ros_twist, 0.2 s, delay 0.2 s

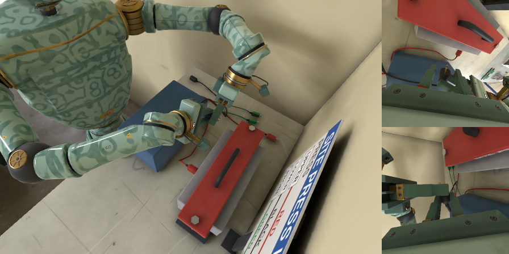R 514 193 227, -4 84 -54, 25 -52 -82, 22. L 534 207 227, 2 -47 -88, 37 -81 44, 44. Base. Camera 747 -110 742, -38 39 -84, 67 74 3

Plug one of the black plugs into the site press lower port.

right_twist: {linear: {x: 0.039, y: -0.123, z: -0.050}, angular: {x: -0.77, y: -0.30, z: -0.20}}
right_gripper: {position: 0.000}
left_twist: {linear: {x: 0.046, y: 0.187, z: -0.053}, angular: {x: 0.46, y: 0.13, z: 0.03}}
left_gripper: {position: 0.043}
cmd_vel: {linear: {x: 0.000, y: 0.000}, angular: {z: 0.00}}
